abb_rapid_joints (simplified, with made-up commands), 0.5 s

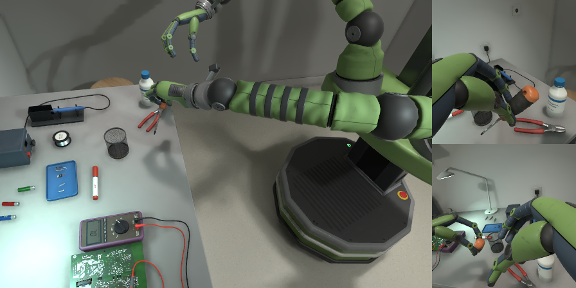R joints 87 37 72 111 39 4 -53, 649 -423 251, 41 61 -67, 91 -36 22, 58, tips 15 3 145, 23 76 144, 6 77 143. L joints -15 80 40 48 -41 19 12, 764 -330 179, -3 -55 -84, -81 51 -30, 16, tips 15 -26 147, 23 -59 144, 7 -56 144. Torso joints 316. Camera 1046 328 835, -39 -52 -76, -85 52 8
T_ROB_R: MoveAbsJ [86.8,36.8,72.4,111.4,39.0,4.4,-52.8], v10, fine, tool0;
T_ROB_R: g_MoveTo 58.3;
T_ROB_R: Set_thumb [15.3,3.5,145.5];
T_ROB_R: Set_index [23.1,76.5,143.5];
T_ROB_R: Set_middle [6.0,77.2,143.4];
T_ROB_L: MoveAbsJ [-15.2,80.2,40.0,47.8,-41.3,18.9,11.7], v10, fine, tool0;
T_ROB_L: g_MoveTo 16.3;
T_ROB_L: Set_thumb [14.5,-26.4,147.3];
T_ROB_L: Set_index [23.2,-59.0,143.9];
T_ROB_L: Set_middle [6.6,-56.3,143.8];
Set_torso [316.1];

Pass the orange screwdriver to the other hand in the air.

T_ROB_R: MoveAbsJ [86.8,64.2,87.4,111.7,40.5,-11.1,-57.9], v300, fine, tool0;
T_ROB_R: g_MoveTo 58.0;
T_ROB_R: Set_thumb [15.2,3.8,145.5];
T_ROB_R: Set_middle [6.0,77.7,143.3];
T_ROB_L: MoveAbsJ [-7.4,82.6,52.4,53.7,-34.0,13.4,11.5], v100, fine, tool0;
T_ROB_L: g_MoveTo 1.8;
T_ROB_L: Set_thumb [17.5,-55.0,144.5];
T_ROB_L: Set_index [20.4,-40.9,136.8];
T_ROB_L: Set_middle [6.1,-47.1,139.6];
